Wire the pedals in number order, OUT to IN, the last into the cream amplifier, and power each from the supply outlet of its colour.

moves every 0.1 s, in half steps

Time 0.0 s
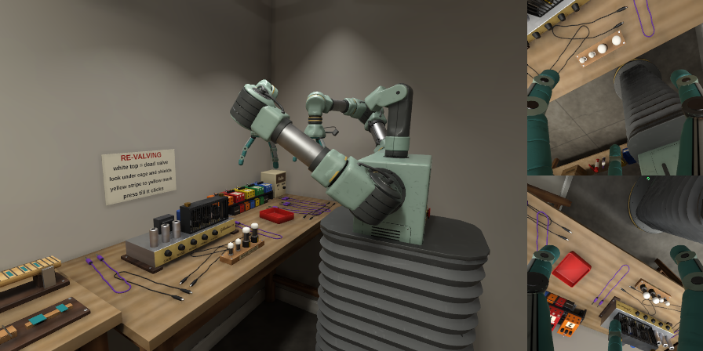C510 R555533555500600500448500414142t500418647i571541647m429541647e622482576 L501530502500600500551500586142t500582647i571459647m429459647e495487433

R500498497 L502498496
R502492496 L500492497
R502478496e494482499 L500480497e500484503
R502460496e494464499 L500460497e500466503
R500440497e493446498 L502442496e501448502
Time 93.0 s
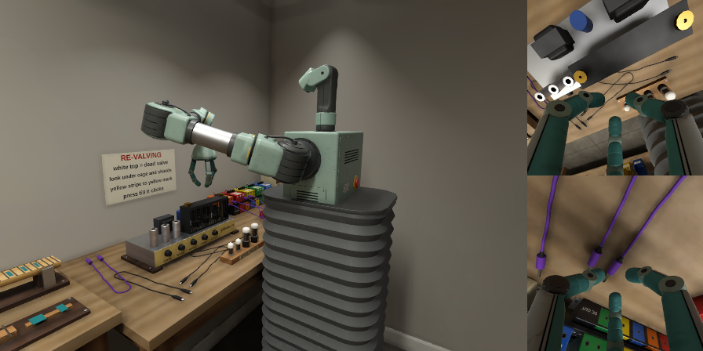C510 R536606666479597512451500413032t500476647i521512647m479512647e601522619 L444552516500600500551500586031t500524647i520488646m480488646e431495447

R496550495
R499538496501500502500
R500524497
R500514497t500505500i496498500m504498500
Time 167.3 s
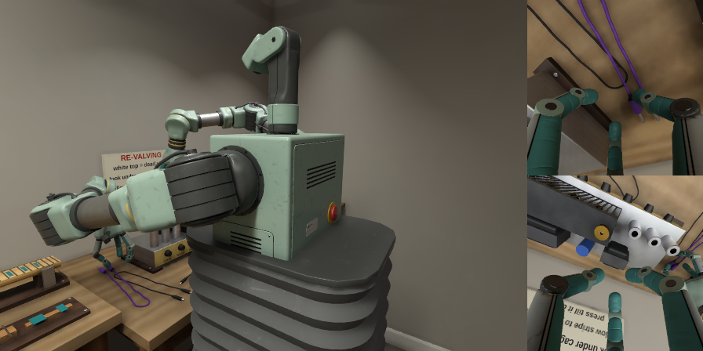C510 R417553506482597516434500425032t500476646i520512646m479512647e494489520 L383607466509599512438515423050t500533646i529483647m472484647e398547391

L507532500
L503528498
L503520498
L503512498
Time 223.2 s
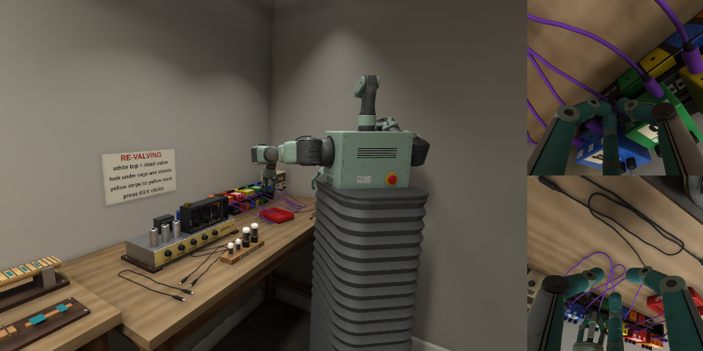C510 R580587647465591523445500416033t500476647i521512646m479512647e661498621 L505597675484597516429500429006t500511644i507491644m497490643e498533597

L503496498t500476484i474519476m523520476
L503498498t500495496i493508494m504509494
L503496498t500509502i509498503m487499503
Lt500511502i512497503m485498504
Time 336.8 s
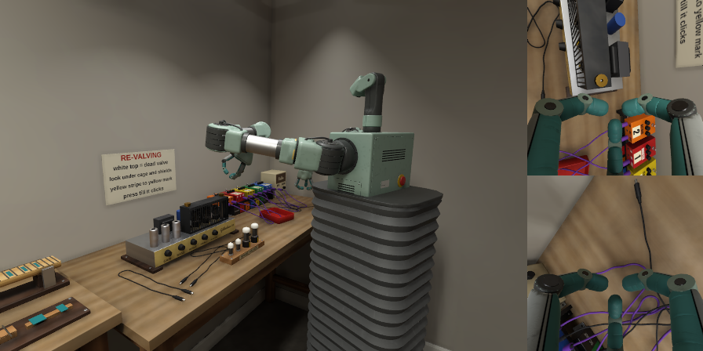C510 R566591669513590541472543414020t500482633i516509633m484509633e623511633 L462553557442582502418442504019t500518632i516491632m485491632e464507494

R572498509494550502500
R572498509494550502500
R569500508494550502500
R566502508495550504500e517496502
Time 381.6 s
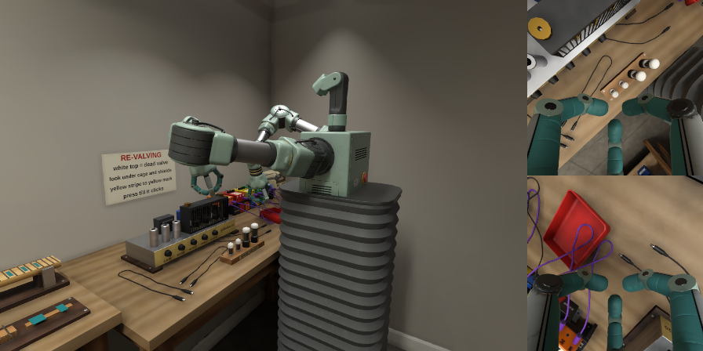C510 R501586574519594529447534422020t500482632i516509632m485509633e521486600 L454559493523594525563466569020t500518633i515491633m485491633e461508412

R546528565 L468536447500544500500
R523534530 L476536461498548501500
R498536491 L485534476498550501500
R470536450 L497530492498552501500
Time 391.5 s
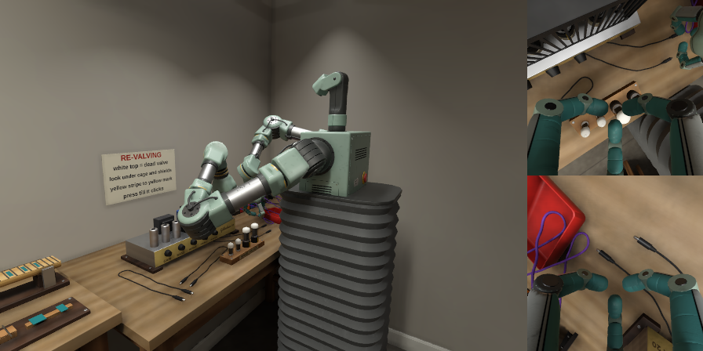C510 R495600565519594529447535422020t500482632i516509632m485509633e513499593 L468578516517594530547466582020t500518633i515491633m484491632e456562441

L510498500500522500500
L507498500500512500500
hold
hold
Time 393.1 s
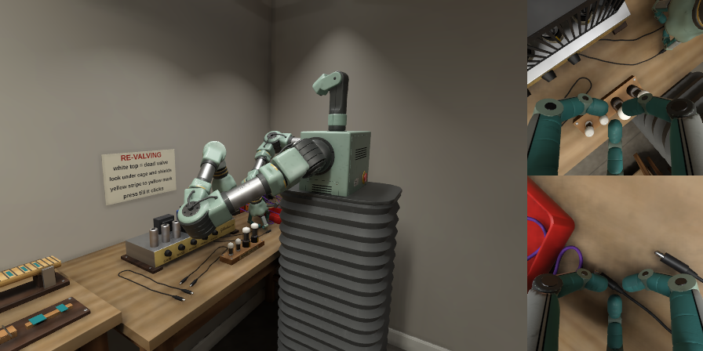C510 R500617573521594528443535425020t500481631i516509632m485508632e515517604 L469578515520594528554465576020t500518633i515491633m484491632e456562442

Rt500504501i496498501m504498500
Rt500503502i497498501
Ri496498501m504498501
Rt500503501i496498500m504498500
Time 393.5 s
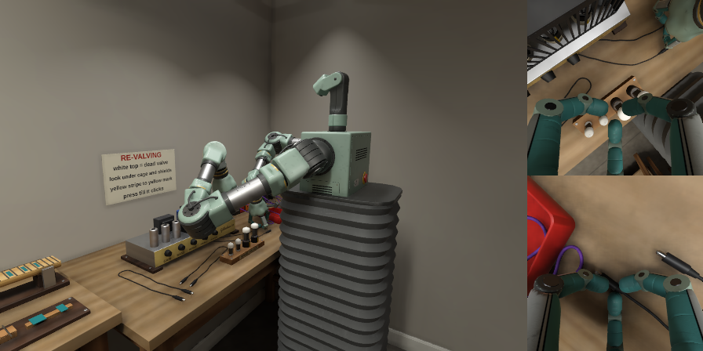C510 R500618574521594528443534425013t500483631i512507633m489506633e516518604 L469578515520594528554466576020t500518633i515491633m484491632e456563442

Rt500502502i496498500m504498500
Rt500498502i496498500m505498500
Ri500501500m504498500
Rt500499501i498499499m501499499
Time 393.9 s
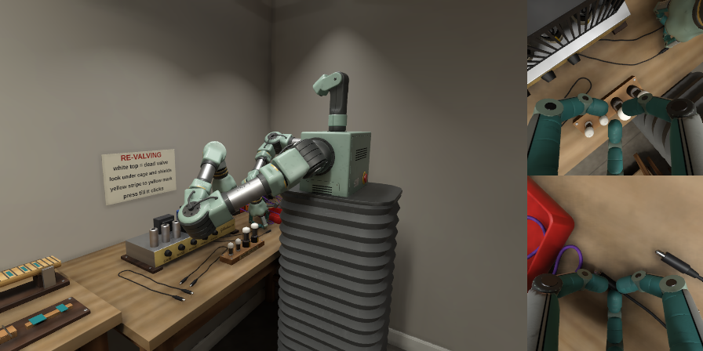C510 R500618573521594528443534425009t500482631i510505633m492504633e516518604 L469578515520594528554465576020t500518633i515491633m484491632e456563442

Rt500502500i495498496m504498496
Rt500503500i495498497
hold
Ri495498497m505498497
hold
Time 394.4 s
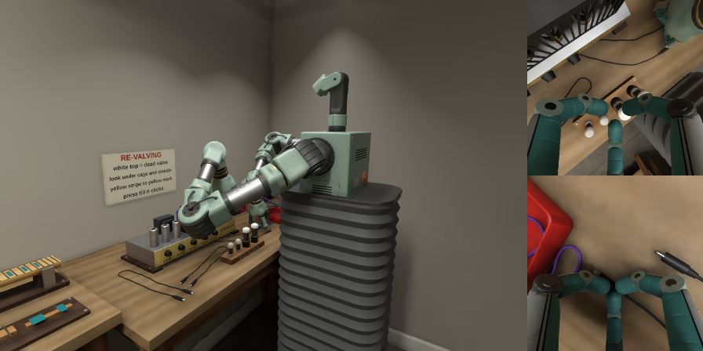C510 R500618573521594527443534425007t500485629i509504632m492503632e516519604 L469578515520594528554465576020t500518633i515491633m484491632e456563442

Rt500502501i494498496m506498496
Ri493498495m507498495
hold
Rt500502501i492497495m509497494
Le498492497
Le493478488
Le490466480
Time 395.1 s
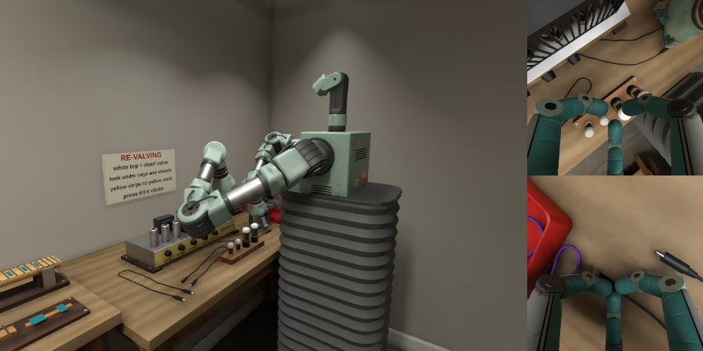C510 R500618573521594527443534425005t500487627i509503631m492502632e516519604 L469578515520594528554466576020t500518633i515491633m484491632e455561441

Le490460477
hold
hold
L503498500
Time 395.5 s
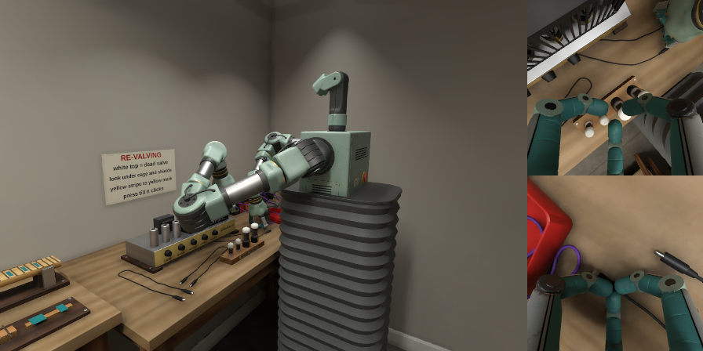C510 R500618573521594527443534425005t500488627i509503631m492502632e516519604 L469578515520594528554466577020t500518633i515491633m484491632e454556438

hold
hold
R506498501t500501501i490496493m510497492
R506492501t500504499i486494489m514494488
R506482501t500505499i485494488m515494488
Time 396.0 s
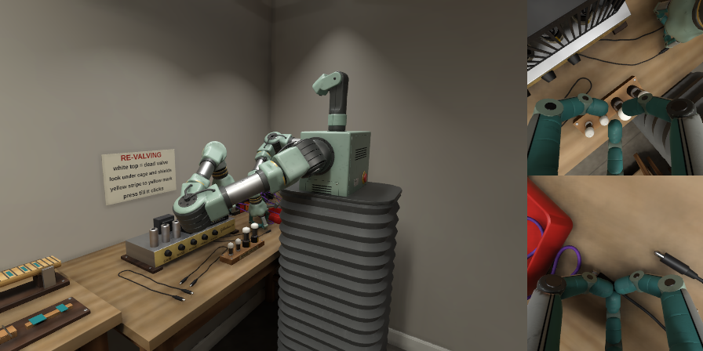C510 R500618573521594527443534425003t500489626i509502631m491502632e516519604 L469578515520594528554465576020t500518633i515491633m484491632e454556438

R504472502 L504496502
R503468500 L512498509
R503466500 L519498518
R505456504 L532500536
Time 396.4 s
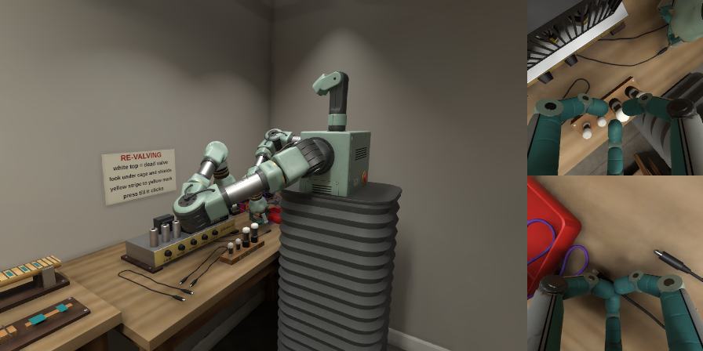C510 R500613573521594527443534425002t500490626i509502631m491501632e516515605 L470578517520594528554465576020t500518633i515491633m484491632e454556439

R509442508 L544502555
R515422516 L559504576
R524408525 L573506590
R537406540 L580512597
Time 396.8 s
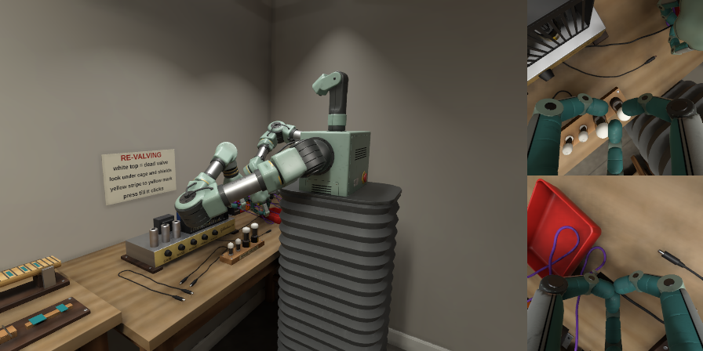C510 R502601576520594527443534425002t500490626i509502631m491501632e519505607 L479579529520594528554466577020t500518633i515491633m484491632e451558452

R551414554 L585518594
R564434572 L585532584
R574452585 L582546573e530556597
R582470593 L576564558
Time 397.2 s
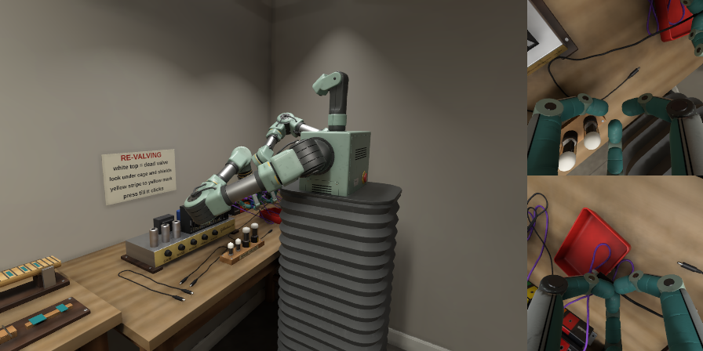C510 R512591588520594527443534425002t500490626i509502631m491501632e531494617 L492585543520594528555466577020t500518633i515491633m484491632e452562470

R585480596e605494586 L565572544
R580486590e603502578 L550570530
R569490578e598514571 L536560518
R553492558e578522554 L522546509
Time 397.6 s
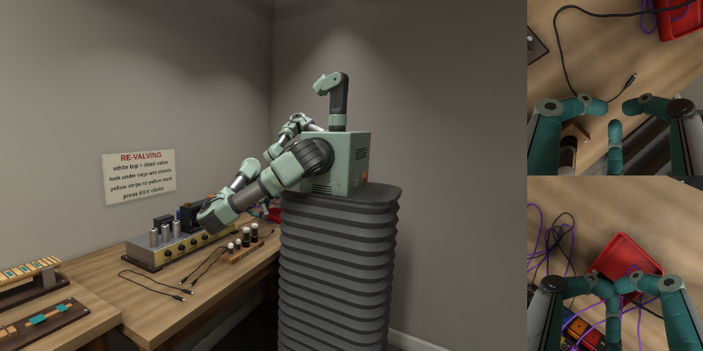C510 R524589602520594527443533425002t500490626i509502631m491501632e548493630 L500597548520594528554466577020t500518633i515491633m484491632e460574477

R537494540e558524541 L511530502
R523496520
hold
R504498502 L500500497
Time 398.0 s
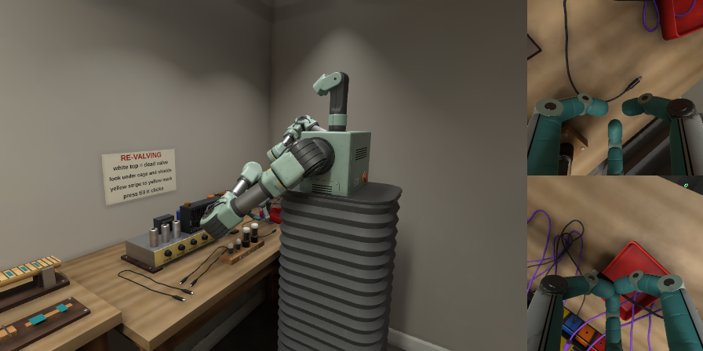C510 R528588607521594527443534425002t500490626i509502631m491501632e555496635 L501600548520594528554466577020t500518633i515491633m484491632e463578477

hold
hold
hold
hold
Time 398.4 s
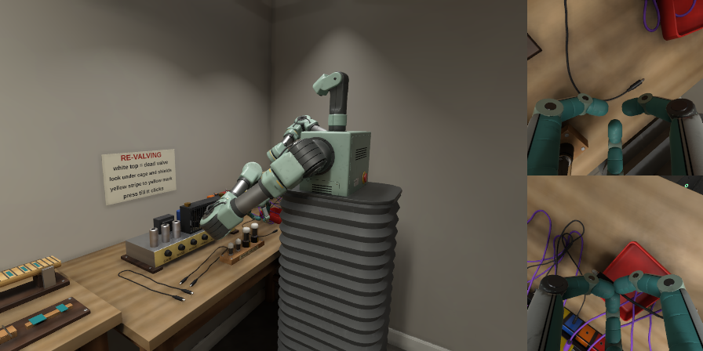C510 R528588607521594527443534425002t500490626i509502631m491501632e556496635 L501600548520594528554466577020t500518633i515491633m484491632e463578477

R500496497 L500498497
R499496496 L499498496
hold
hold
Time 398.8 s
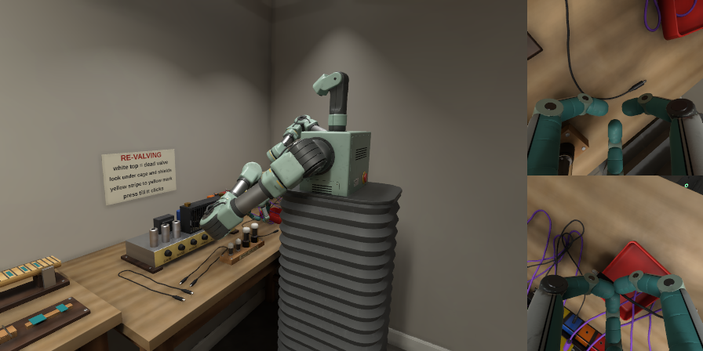C510 R528588606521594527443534425002t500490626i509502631m491501632e555496635 L501600548520594528554466577020t500518633i515491633m484491632e463578476

hold
hold
hold
hold
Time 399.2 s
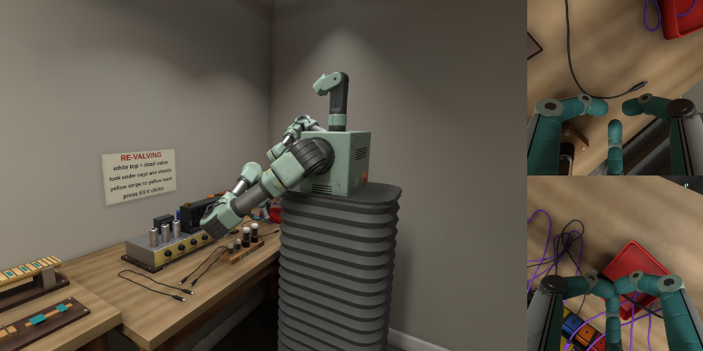C510 R528588606521594527443534425002t500490626i509502631m491501632e555496635 L501600548520594528554466577020t500518633i515491633m484491632e463578476

hold
hold
hold
hold
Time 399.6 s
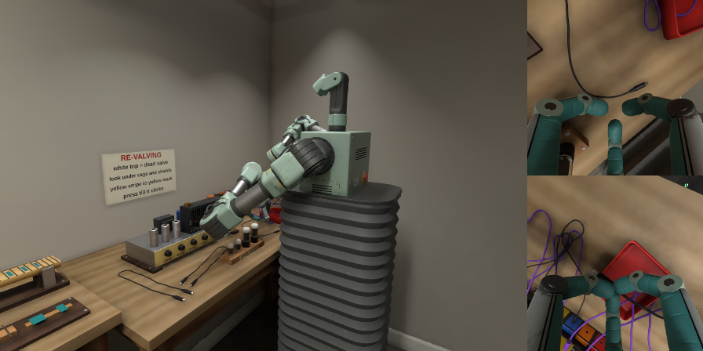C510 R528588606521594527443534425002t500490626i509502631m491501632e555496635 L501600548520594528554466577020t500518633i515491633m484491632e463578476

hold
hold
hold
hold
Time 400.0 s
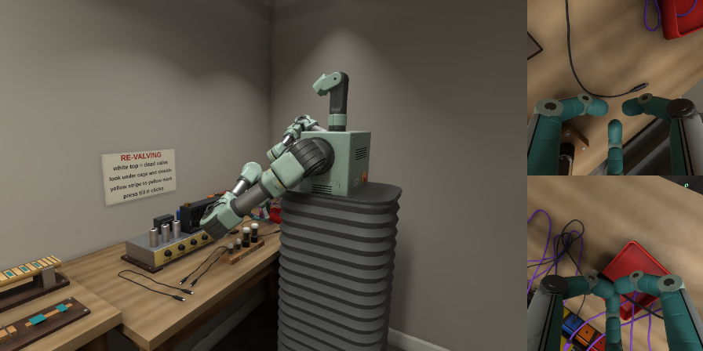C510 R528588606521594527443534425002t500490626i509502631m491501632e555496635 L501600548520594528554466577020t500518633i515491633m484491632e463578476

hold
hold
hold
hold
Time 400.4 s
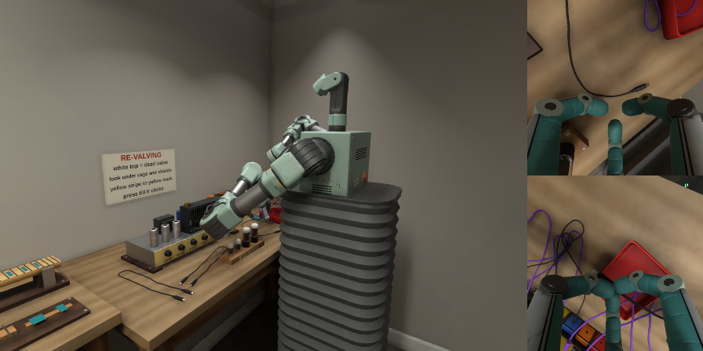C510 R528588606521594527443534425002t500490626i509502631m491501632e555496635 L501600548520594528554466577020t500518633i515491633m484491632e463578476

Le483478498
Le465456494
Le454436492
Le454428492
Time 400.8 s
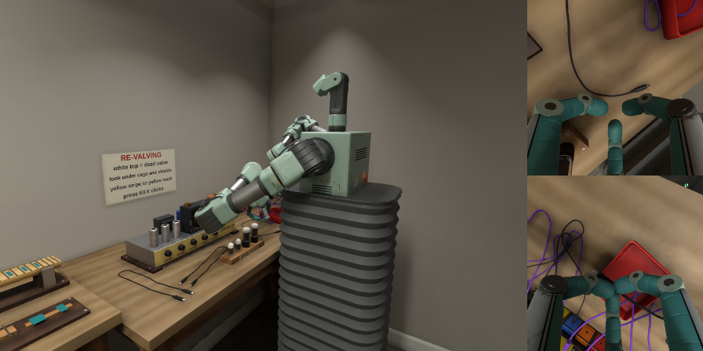C510 R528588606521594527443534425002t500490626i509502631m491501632e555496635 L501600548520594528554466577020t500518633i515491633m484491632e459573476

Le455424494
Le458420497
Le462420499
L500498497500500500500e470432500
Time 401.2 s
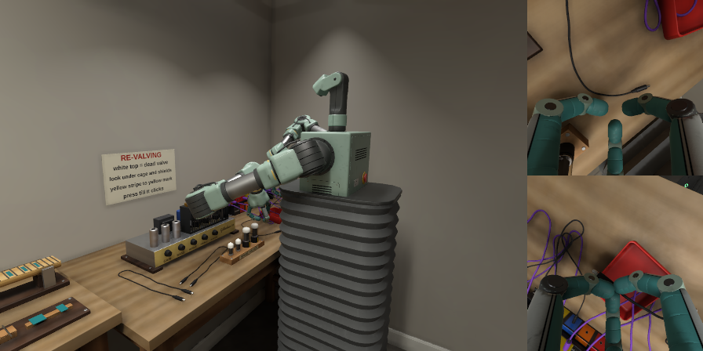C510 R528588606521594527443534425002t500490626i509502631m491501632e555496635 L501600548520594528554466577020t500518633i515491633m484491632e452560475

Le483456500
hold
hold
hold
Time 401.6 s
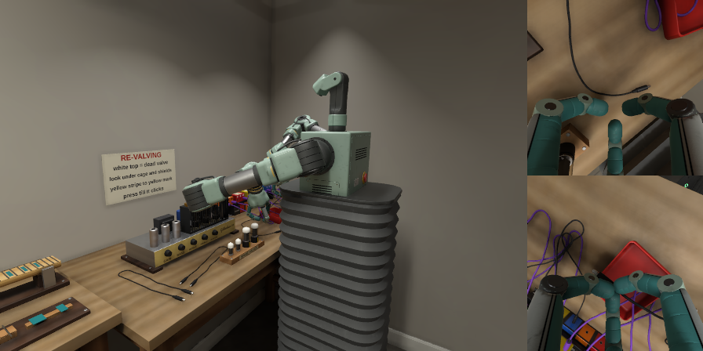C510 R528588606521594527443534425002t500490626i509502631m491501632e555496635 L500600548520594528555466577020t500518633i515491633m484491632e449554475

L511504504500504500500
L523514510500510500500
L543528520500520500500
L559542528500526500500
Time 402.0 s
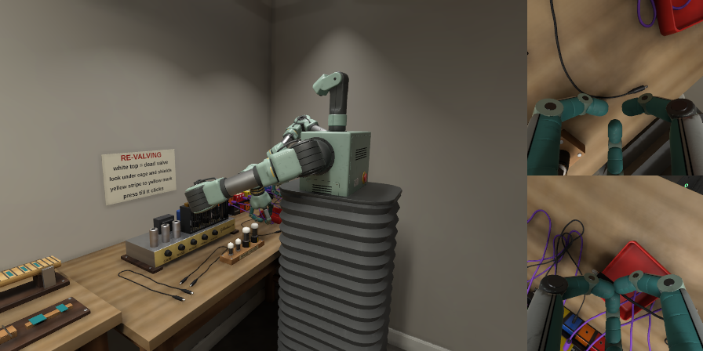C510 R528588606521594527443534425002t500490626i509502631m491501632e555496635 L504603550522594526559466573020t500518633i515491633m484491632e450556478

L567550532500530500500
L566554531501530502500
L550554523501522502500
L532552513501514502500
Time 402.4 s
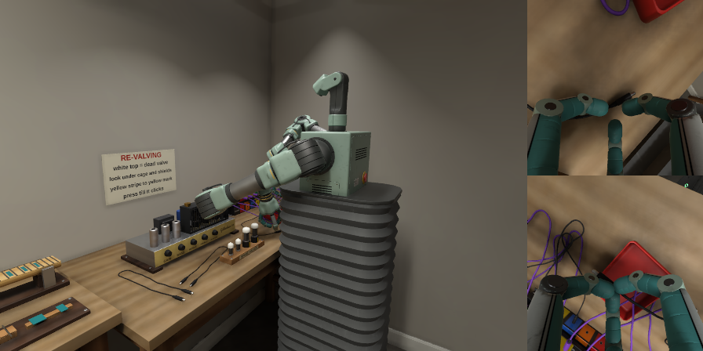C510 R528588607521594527443534425002t500490626i509502631m491501632e555496635 L514612555525594523570466563020t500518633i515491633m484491632e456564487

L516544505
L508534501502504499500
L502524499
L500514497
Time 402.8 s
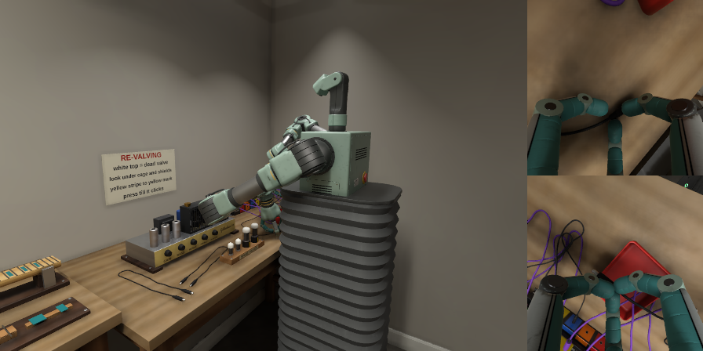C510 R528588606521594527443534425002t500490626i509502631m491501632e555496635 L515617556526594523571465561020t500518632i515491633m484491632e459569487

hold
Lt500497501i497502500m503502500
L500506497t500496501i496502500m504502500
Li496502500
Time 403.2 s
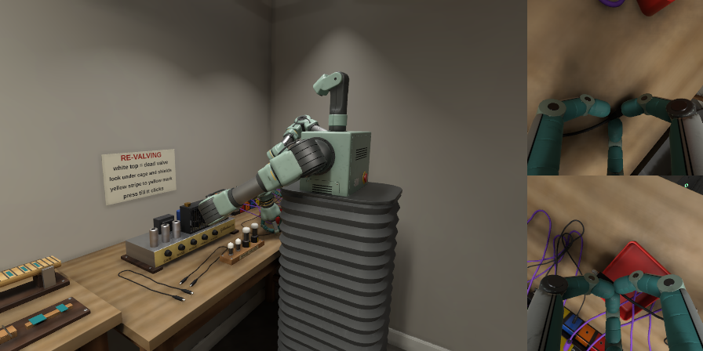C510 R528588606521594527443534425002t500490626i509502631m491501632e555496635 L515617556526594523571465561015t500517632i513493633m487492632e459570486

Li496502500m504502500
Lt500497501i496502500m499500500
Li496503500m499500500
Lt500501501i496503500
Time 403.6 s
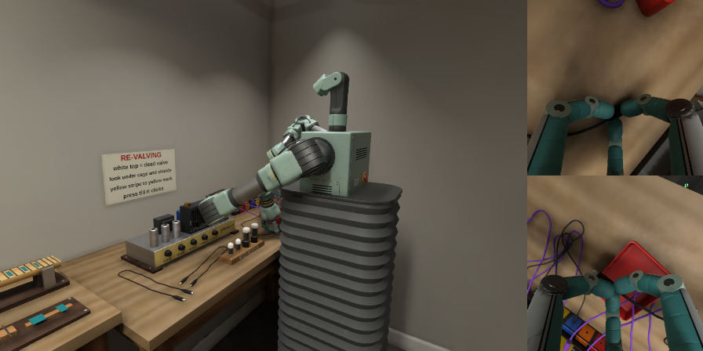C510 R528588606521594527443534425002t500490626i509502631m491501632e555496635 L516617556526594523571465561012t500516632i508495633m486492633e459570486

Li496503500
Li498501500m501500500
Lt500498500i497501497m504502498
Lt500495499i495503495m507503496
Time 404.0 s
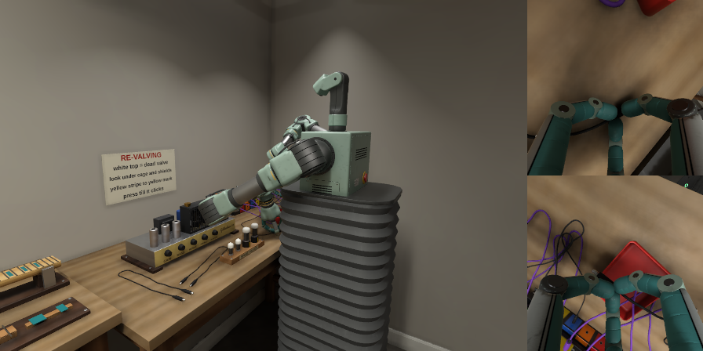C510 R528588606521594527443534425002t500490626i509502631m491501632e555496635 L515618556526594523571465561009t500517631i506497632m487493632e459570486

Lt500496499i497502496m505502497
Lm505502497
Lt500497500i495502496m506502496
Li495502496m507503496
Lt500497500i494503495
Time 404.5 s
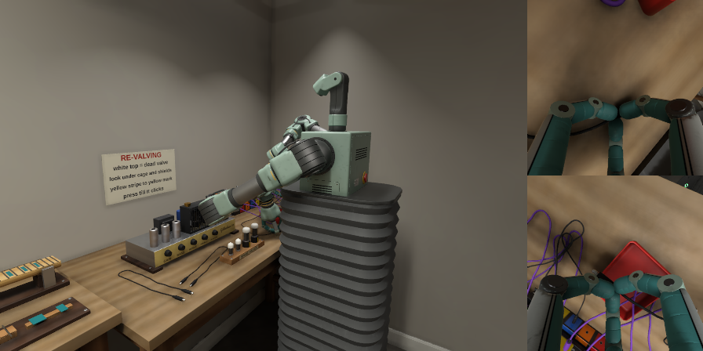C510 R528588606521594527443534425002t500490626i509502631m491501632e555496635 L515618556526594523571465561007t500514629i506497632m487494632e459570486

Lt500497500i493503495m508504495
hold
hold
R505486496500498500500 L500498497t500497500i491504493m510504494e503504500
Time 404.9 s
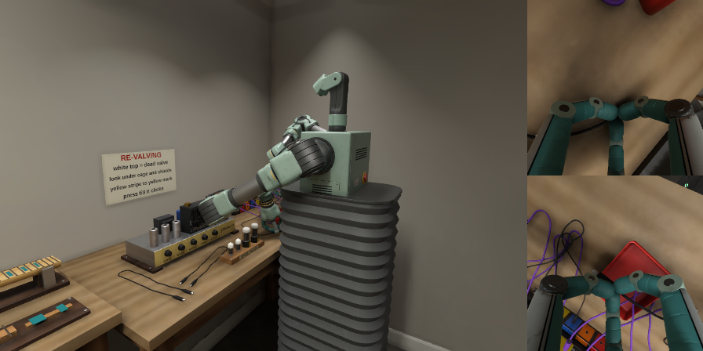C510 R528588606521594527443534425002t500490626i509502631m491501632e555496635 L515618556526594523571465561006t500513628i506498632m487494631e459570486

R510472493502496499500 L502492496i491504492m511504493e501500502
R516446488502492499500 L502482496t500496499i490504491m511505492e496492505
R521424484502488499500 L502472496m512505492e493484508
R524402482502482499500 L500468497t500498500i491503492m510504493
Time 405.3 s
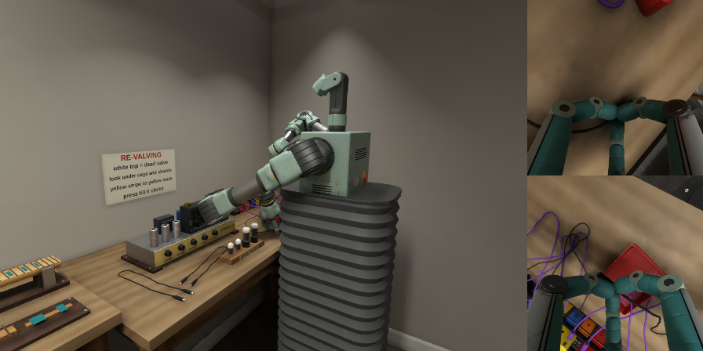C510 R530580605520594529447535423002t500490626i509502631m491501632e557490634 L515616556526594522571466561003t500511628i506499632m488496631e459569487

R525390484503476498500 L500464497t500497500i489504492m511504494
R520390490505470496500 L502450496500498500500
R511396502506466498500 L505430496500496500500m511504493
R499412516508460497500 L510406493500490500500t500496499i488505491m512504493
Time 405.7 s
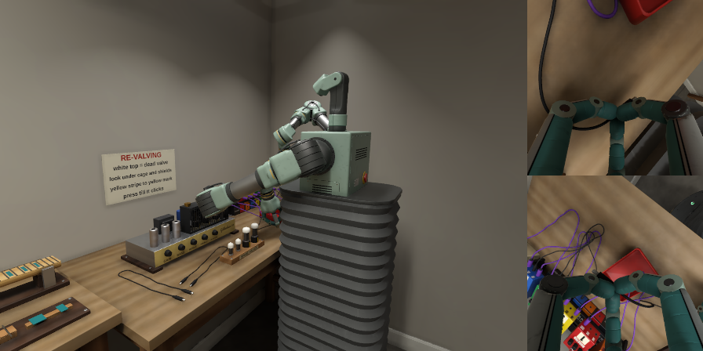C510 R533562604515593534461537416002t500490626i509502631m492501632e565477631 L516607556526594523570466562003t500510629i506498632m489496632e456564489

R490430530508456497500t500504500i484494488m517494487 L513386490502486499500
R481450544508454497500 L518370487502482499500e471396534
R473466558508452497500 L521362484502480496500t500495498i487506490m512504492e474384532
R466480568509452498500t500505499i483493487m518493486 L522360483502478496500
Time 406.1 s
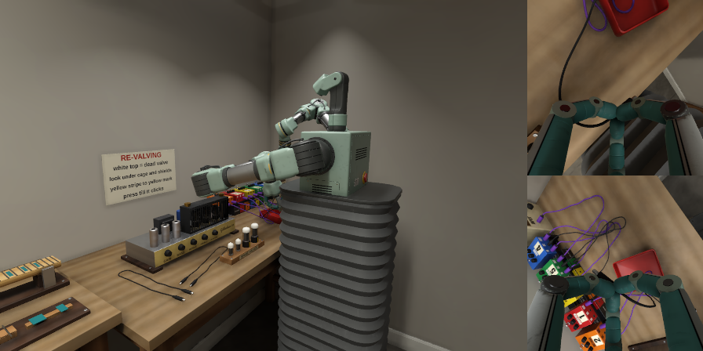C510 R529554612507591540485541410002t500491627i509502632m492501633e572475632 L518586554524593527563464569002t500509630i506498633m489497632e451547495

R464490575509452498500 L519364486502474496500t500494497i485507488m514505490
R460496580508452501500i482493486e541572544 L512378493503470498500i486507489m513505491
R461500582508452501500t500506498m519493485 L501396502505466496500
R463506580508452501500 L488418517506462495500t500495498
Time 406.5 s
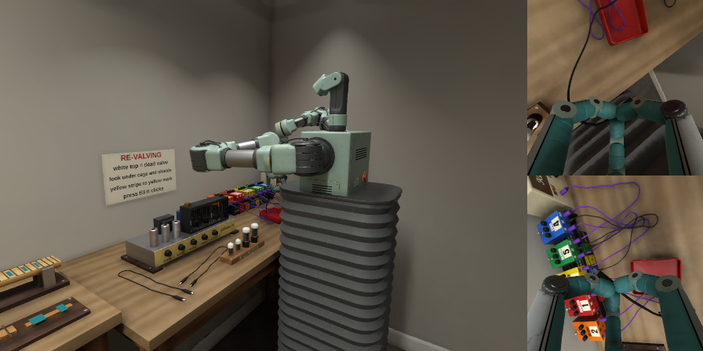C510 R522554625495590544509544411001t500491628i508502633m492501634e579484639 L519567554520592533550462577002t500509630i506498634m489497633e449526498

R465514574508452501500t500506497m519492484 L473436528506458495500
R471528564510452503500t500506497i481492485 L462448539506454495500
R474544555508452504500m520492484 L454456545508452497500
R479560546508452504500 L452460549510450497500
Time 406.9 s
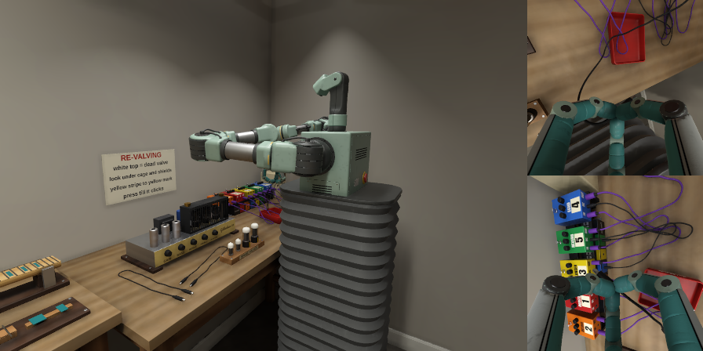C510 R516560636482588545532548418001t500491629i508502634m492501634e586498644 L513559561513591540528458586002t500509630i506498634m489497633e449516497

R482572539508452504500t500507496i481492484 L450464550510450497500e500478497
R485582534508450504500m520492483 L448470551510450500500
R487586532506450505500 L448478551510452500500
R488590531506450505500 L448488551510452500500
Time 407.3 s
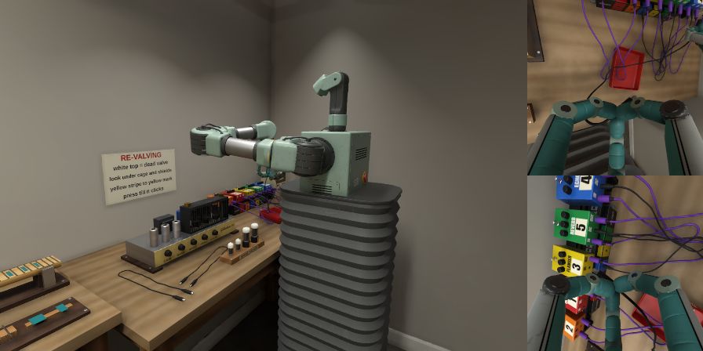C510 R513573643469586541552552432001t500491629i508502634m492501634e594512647 L504555570502588547503453588002t500509630i506498634m489497633e449511498

R488590531508452507500 L451498552510450500500
R487590530508454507500 L453510550508450501500
R484590529505456506500 L456522545510450503500
R482592526504462505500 L460538540510450503500
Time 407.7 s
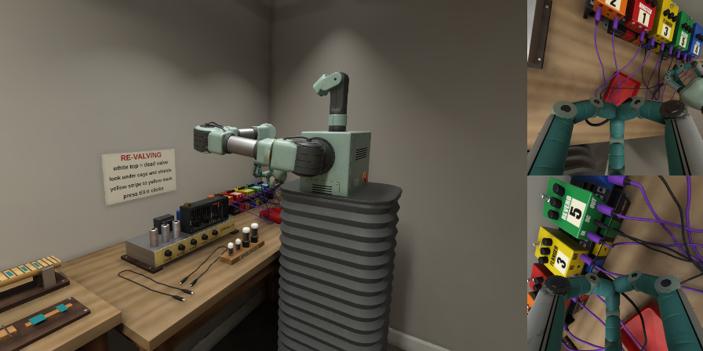C510 R510588648457583534566555449001t500491629i508502634m492501634e601523647 L496557578487586550479449583002t500509630i506498634m489497633e451509501

R481594524504470505500 L465550536510450503500
R477594520502480503500 L470560533508450504500e516532545
R476594518502488503500 L473566530509452506500
R476586515501492502500 L476570525509452506500
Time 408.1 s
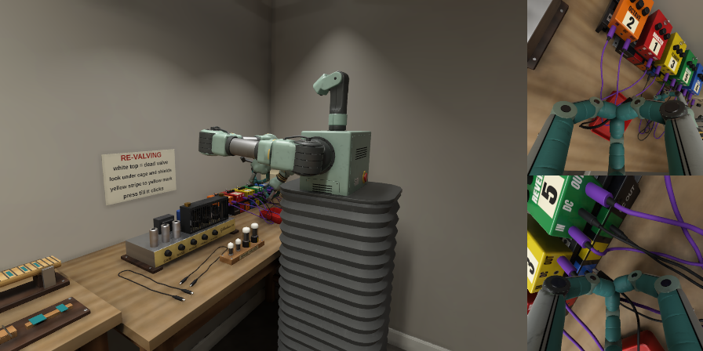C510 R506604652451582530570557457001t500491629i508502634m492501634e600530647 L490567584472583548458444572002t500509630i506498634m489497633e454513508

R480576513 L478574524509450506500
R483556508 L481576522508450507500
R491538504 L481576522508452507500
R496520501 L484570519508456507500
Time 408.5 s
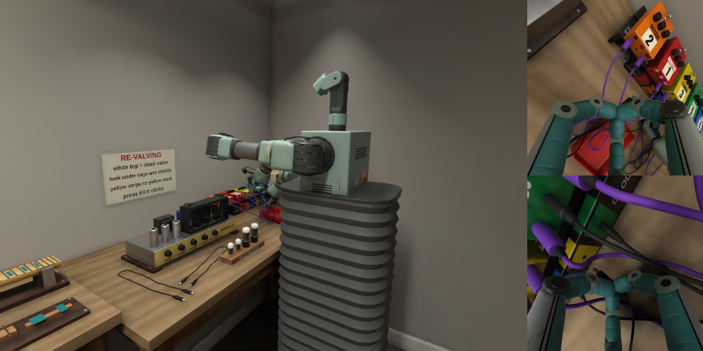C510 R504614654451582529571557458001t500491629i508501634m492501634e596536647 L486580588457580541443440556002t500509630i506498634m489497633e459518518

R499508498 L485562516506460505500
L490546513504470505500
L493532508502478503500
L497516502
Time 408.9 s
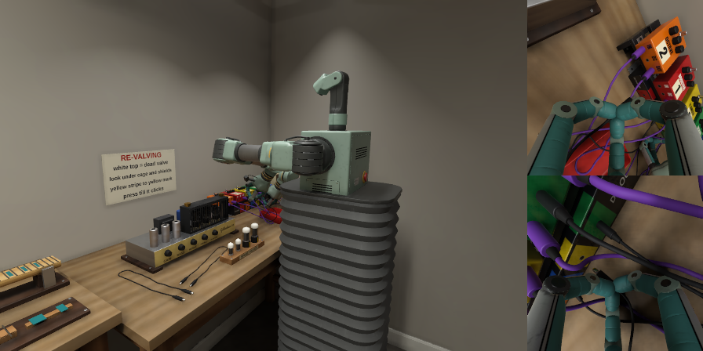C510 R503615654451582529570557458001t500491629i508501634m492501634e596536647 L484587590448578535436437544002t500509630i506498634m489497633e464522524

R500498497 L499506498
hold
hold
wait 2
R497496500
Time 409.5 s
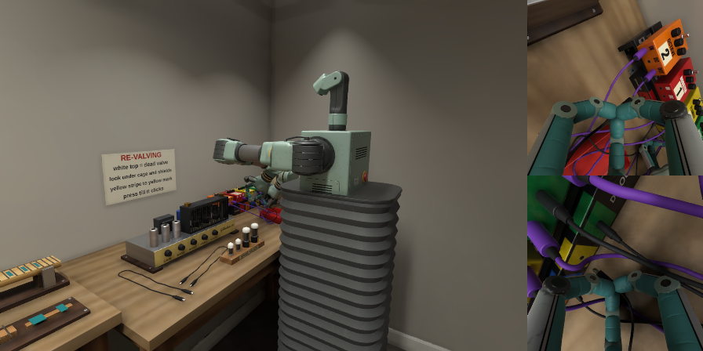C510 R503615654451582529570557458001t500491629i508501634m492501634e596536647 L484588591448578534435437543002t500509630i506498634m489497633e465523525

R492496503500502500500
R486494505500504500500
R483492508501506502500
R482492506
